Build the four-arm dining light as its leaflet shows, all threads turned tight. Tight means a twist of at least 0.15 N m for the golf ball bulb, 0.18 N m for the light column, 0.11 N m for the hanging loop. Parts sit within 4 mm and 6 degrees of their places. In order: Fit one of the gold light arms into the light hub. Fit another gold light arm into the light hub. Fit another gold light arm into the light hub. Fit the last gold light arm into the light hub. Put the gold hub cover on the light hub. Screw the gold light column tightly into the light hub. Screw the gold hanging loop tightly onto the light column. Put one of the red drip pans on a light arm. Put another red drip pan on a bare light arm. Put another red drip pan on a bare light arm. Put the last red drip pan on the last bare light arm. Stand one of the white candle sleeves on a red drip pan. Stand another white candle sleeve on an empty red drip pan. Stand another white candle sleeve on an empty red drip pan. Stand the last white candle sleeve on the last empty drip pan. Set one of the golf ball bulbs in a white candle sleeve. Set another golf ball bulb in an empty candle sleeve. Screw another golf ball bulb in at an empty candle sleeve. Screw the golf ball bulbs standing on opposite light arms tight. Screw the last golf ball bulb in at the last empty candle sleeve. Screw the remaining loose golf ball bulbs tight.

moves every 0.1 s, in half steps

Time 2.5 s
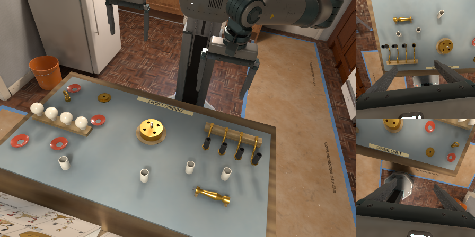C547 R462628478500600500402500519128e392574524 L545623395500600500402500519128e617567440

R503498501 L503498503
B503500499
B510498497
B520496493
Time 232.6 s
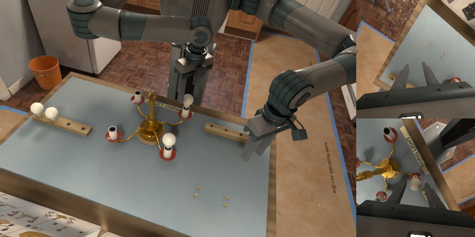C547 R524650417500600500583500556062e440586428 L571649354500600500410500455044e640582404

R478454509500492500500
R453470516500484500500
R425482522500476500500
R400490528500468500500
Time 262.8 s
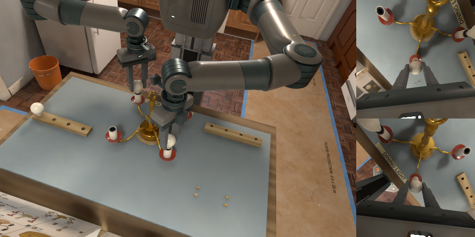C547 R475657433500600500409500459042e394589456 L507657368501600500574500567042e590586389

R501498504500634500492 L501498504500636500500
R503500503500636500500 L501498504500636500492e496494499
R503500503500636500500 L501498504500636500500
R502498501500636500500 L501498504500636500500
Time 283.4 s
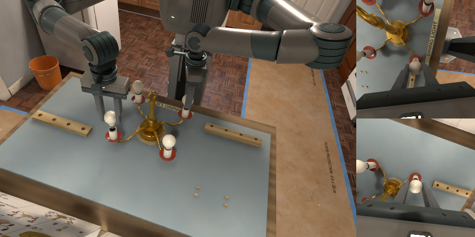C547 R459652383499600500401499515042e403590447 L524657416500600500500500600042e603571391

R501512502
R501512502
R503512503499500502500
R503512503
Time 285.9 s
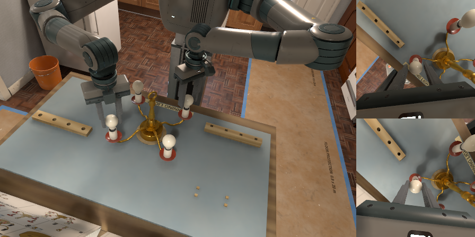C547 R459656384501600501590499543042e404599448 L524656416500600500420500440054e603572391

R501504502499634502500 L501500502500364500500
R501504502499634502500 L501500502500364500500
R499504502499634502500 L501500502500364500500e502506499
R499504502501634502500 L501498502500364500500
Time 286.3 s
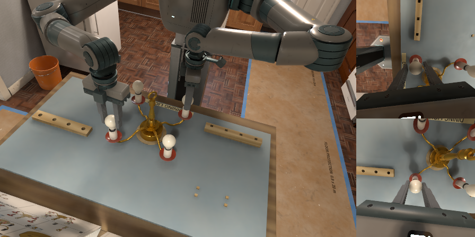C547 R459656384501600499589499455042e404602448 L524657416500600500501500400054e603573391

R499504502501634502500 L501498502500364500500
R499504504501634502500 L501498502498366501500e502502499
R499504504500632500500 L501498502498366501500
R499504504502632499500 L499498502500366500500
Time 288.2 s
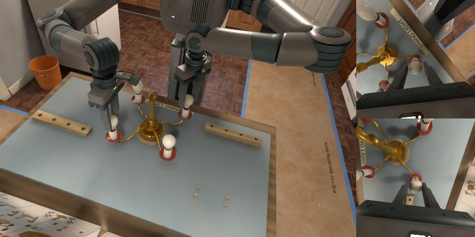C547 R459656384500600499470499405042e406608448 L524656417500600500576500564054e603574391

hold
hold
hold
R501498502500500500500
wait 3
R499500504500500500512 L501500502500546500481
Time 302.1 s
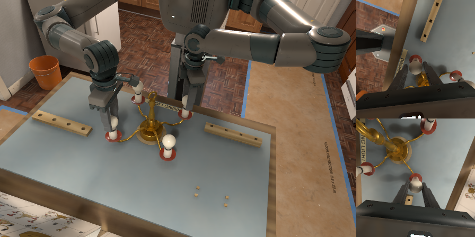C547 R458658384500600500472500404042e405605449 L524658417500600500520500402054e602574390

R501498502500514500500
hold
hold
R501498502500500500512 L501500502500500500481
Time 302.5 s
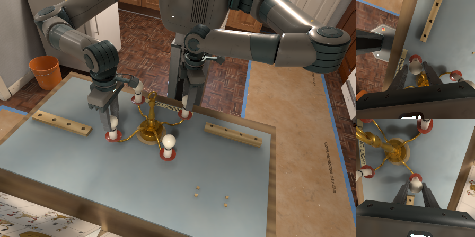C547 R458658384500600500470500405042e405605449 L524658417500600500520500402053e602574390

hold
hold
hold
R501498502498492501500 L501498502500506500500
R501498502498454501500 L501500502500542500500
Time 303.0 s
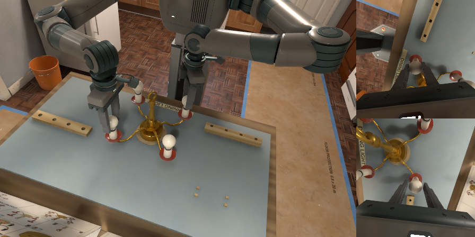C547 R458658384500600500471500404054e405605449 L524658417500600500519500402042e602574390

R501498502500410500500 L501500502500584500500e500496500
R499498502500378500500 L501500502500612500500
R499498502500368500500 L501500502500622500500
R499498502500364500500 L501500502500626500500e498498501
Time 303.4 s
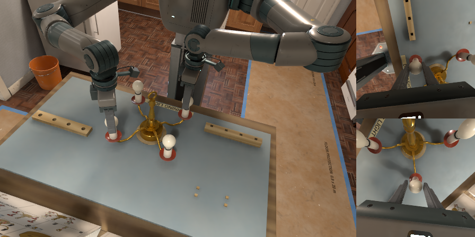C547 R458658384500600500533500406054e404603449 L524658417500600500461500408042e602573391

R501498502500364500500 L501500502500626500500
R501498502500364500500 L501500502500626500500
R501498502500364500500 L501500502500626500500e500498500
R501498502500364500500 L501500502500626500500
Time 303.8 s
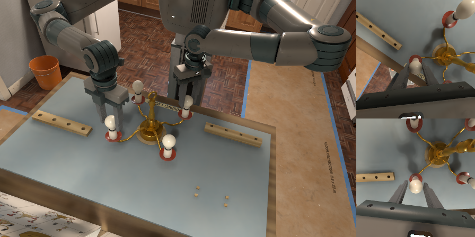C547 R458658384500600500588500452054e403600449 L524658417500600500412500452042e602573391

R501498502500364500500 L499500502500626500500
R501498502500364500500 L499500502500626500500e496498499
R501498502500364500500 L499500502498624501500
R501498504500364500500 L499500502498610501500
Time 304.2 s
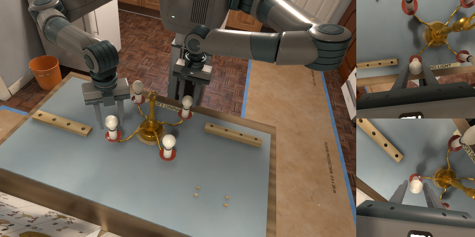C547 R458658384500600500590500543054e403597448 L524658417500600500407500536042e602572391

R501498504500364500500 L499500502500594500500
R501498502500364500500 L499500502500572500500
R501498502500366500500 L499500502500556500500e498496501
R499498502500366500500 L497500505500540500500
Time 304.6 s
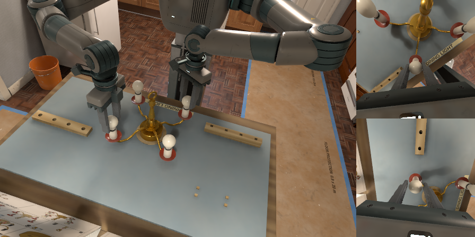C547 R459658384500600500529500596054e403595448 L524658417500600500435500576042e602572391

R499498502500364500500 L497500505500528500500
R499498502500364500500 L497498505500516500500
R501498502500372500500
R501498502500410500500
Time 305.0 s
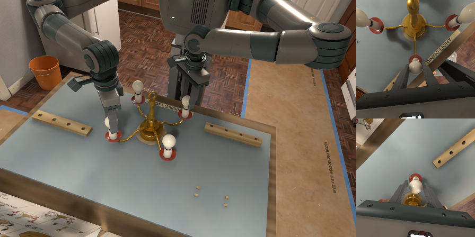C547 R458658384500600500458500591054e402594448 L524658417500600500446500584042e602571391

hold
L499500502
R499498502500498500500
hold
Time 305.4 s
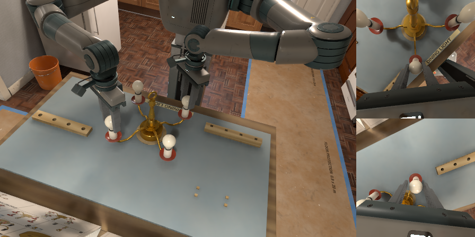C547 R459658384500600500433500575054e402594448 L524658417500600500446500584042e602571391

hold
R499498502500500500481 L499500502500524500500
R501498502500508500500 L499500502500546500500
R501498502500544500500 L499500502498554501500
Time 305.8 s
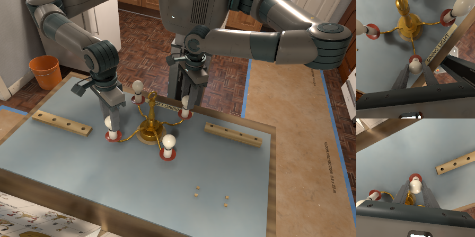C547 R458658384500600500436500577042e402594448 L524658417500600500461500592042e602571391

R501498502500586500500 L499500502498546501500
R501498502500616500500 L499500502500534500500
R501500502500628500493 L499500502500526500500
R501500502498630501504
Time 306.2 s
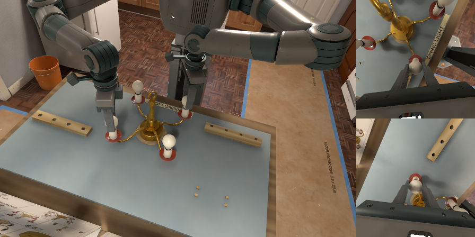C547 R458658384500600500489500599042e403595448 L524658417500600500480500598042e602572391

R501500502498630501500
R501498502498630501500
R501498502498630501500
R499500502498630499500
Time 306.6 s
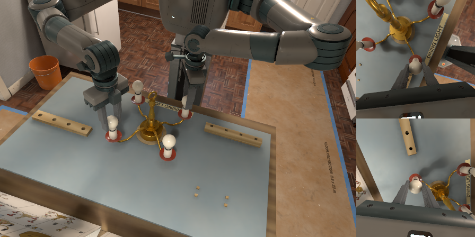C547 R459658384499600500571500570042e403597448 L524658417500600500482500598042e602572391

R499500502498630499500
R499500502498630499500
R501498502500630500500
R501498502500630500500
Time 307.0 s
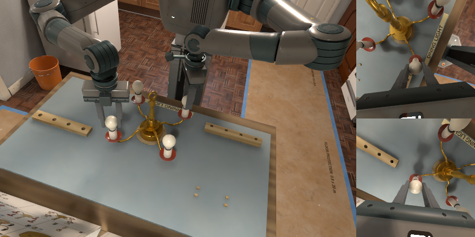C547 R459659384500600500600500498042e403599448 L524658417500600500482500598042e602572391

R501498502500626500500
R499498502500612500500
R500498500500594500500
R500498500500574500500
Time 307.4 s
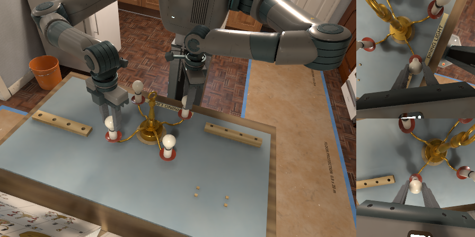C547 R459659384500600500581500442042e404602448 L524658417500600500482500598042e602572391

R500498500498556501500
R498498501498540501500
R498498501498530501500e502498499
hold
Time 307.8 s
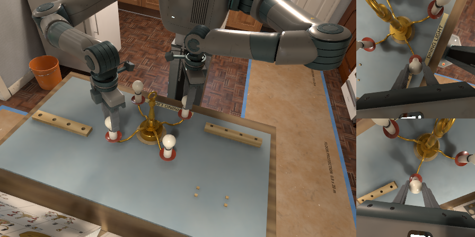C547 R459659384500600500562500421042e404602448 L524658417500600500482500598042e602572391

hold
hold
hold
R498498501500502500516 L499498502500500500512
hold
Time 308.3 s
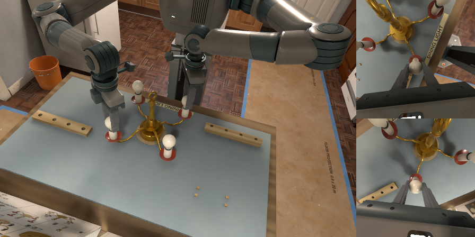C547 R459659384500600500559500419042e404602448 L524658417500600500482500598042e602571391

R501498502
hold
R501488504
R501472504
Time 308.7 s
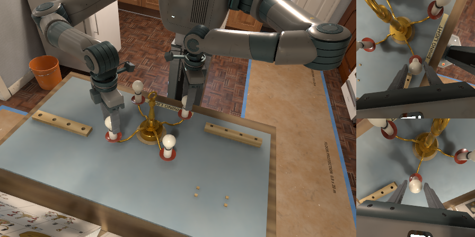C547 R458658384500600500559501419058e404602448 L523658417500600500482500598054e601571391

R501454502 L501498502498476501500
R501440502e500462494 L501500502498432501500e500500500
R495432506e493438496 L501500502500392500500
R486426510e486434502 L501498502500372500500
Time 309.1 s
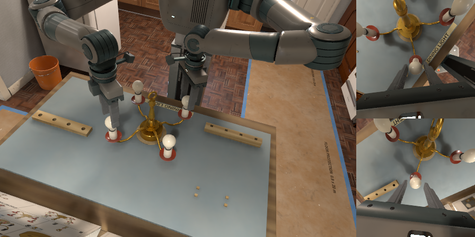C547 R458649384500600500559500419058e404595447 L524658417500600500451500587054e602571391

R465426521e472442517 L501498502500390500500
R439430533e451438538 L501498502500434500500
R412446547e434448557
R396462556 L499498504500494500500
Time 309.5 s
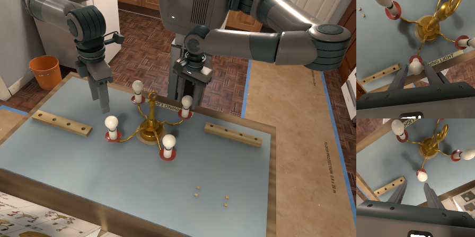C547 R449637388499600500559500419058e395584453 L524658417500600500416500554054e602572391

R394482557
R405500551
R427512541500500500500
R450520528
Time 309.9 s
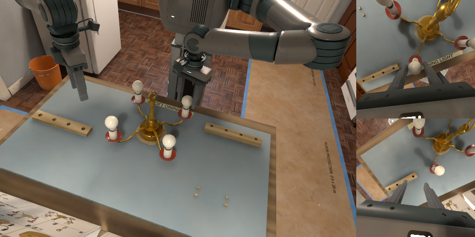C547 R432636397500600500559500419058e384583466 L523658417500600500415500553054e602572391

R472518517
hold
hold
hold
hold
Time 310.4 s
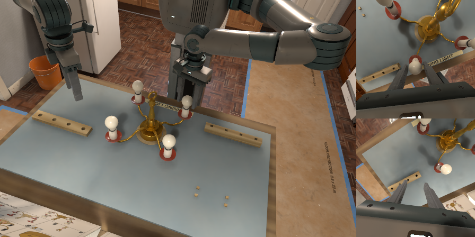C547 R428639399500600500559500419058e381584470 L523658417500600500415500553054e602572391

hold
hold
R502496501 L502498501
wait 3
L502500501500500500481
hold
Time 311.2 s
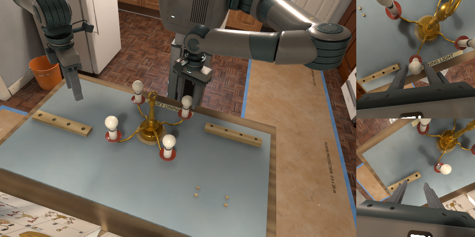C547 R428638399500600500559500419058e381584469 L524658417500600500415500553050e602572391

hold
L501498502
L501498502500502500500
L501498502500520500492
L501500502500540500500
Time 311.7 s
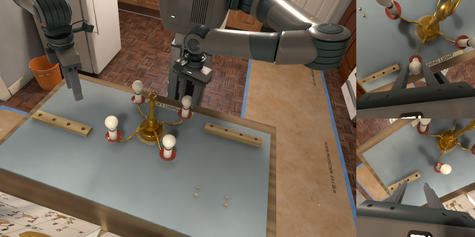C547 R428639399500600500559500419058e381584469 L524658417500600500417500556042e602572391

L501500502500548500500
L501500502500542500500
L501500502500532500500
L501500502500524500500
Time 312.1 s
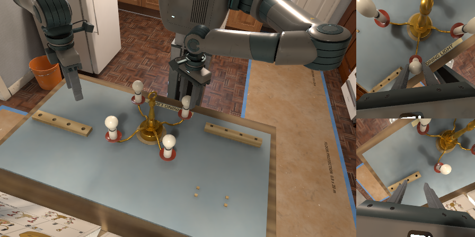C547 R428638399500600500559500419058e381584469 L524658417500600500433500575042e602572391

hold
hold
hold
L499498504501506502504
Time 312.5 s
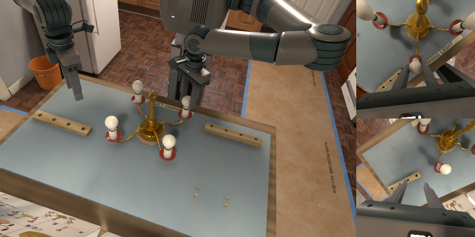C547 R428638399500600500559500419058e381584469 L524658417500600500437500577042e602572391

hold
hold
hold
L499500504500502500500
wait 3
L501498502500500500500
hold
hold
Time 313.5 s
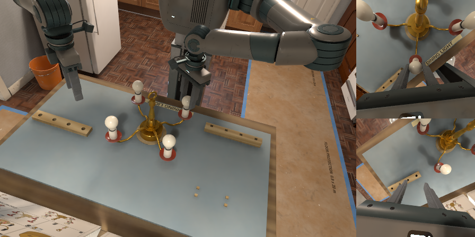C547 R428639399500600500559500419058e381584469 L524658417500600500437500578042e602572391

hold
L501498502500500500516
L499498504500502500500
hold
hold
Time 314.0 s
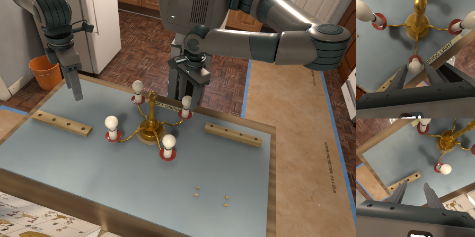C547 R428638399500600500559500419058e381584469 L524658417500600500438500578058e602572391

L501494502
L502478501
L502460501
L503444503
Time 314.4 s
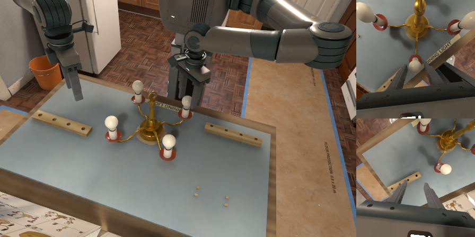C547 R428639399500600500559500419058e381584469 L524655417500600500438500578058e602570391

L504434501498498501500
L515428495500490500500
L533428486500480500500e547458517
L562434471500472500500e583462527
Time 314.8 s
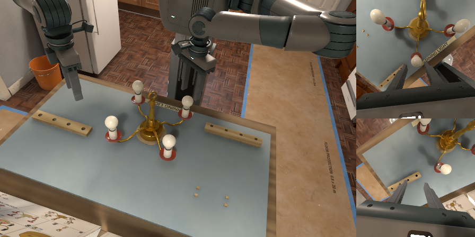C547 R428639399500600500559500419058e381584469 L526643416500600500434500575058e607563393

L588444459500466500500e607474537
L606462450500464500500e622492545
L608480449500464500500e621506547
L597498454500468500500
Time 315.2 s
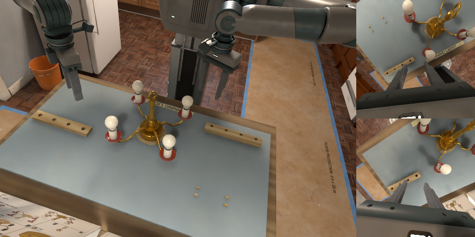C547 R428638399500600500559500419058e381584469 L543636407500600500420500559058e627560400

L578510462500474500500
L555518475499480498500
L535520485499486498500
hold
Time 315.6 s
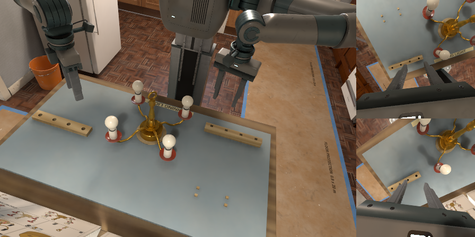C547 R428638399500600500559500419058e381584469 L554638402499600500412499548058e639564406

hold
hold
L501498502
hold
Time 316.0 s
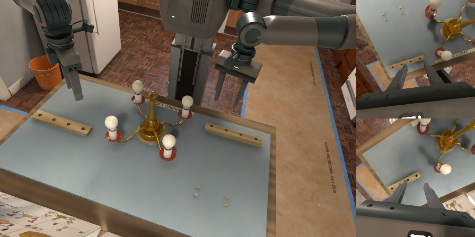C547 R428638399500600500559500419058e381584469 L555639401500600500412500547058e639564406

hold
hold
hold
hold
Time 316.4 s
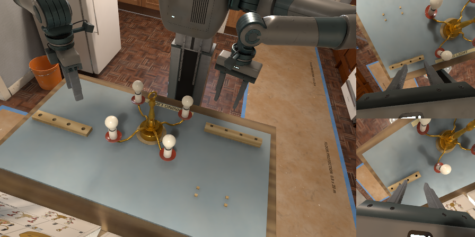C547 R428638399500600500559500419058e381584469 L555639401500600500412500547058e639564406

done
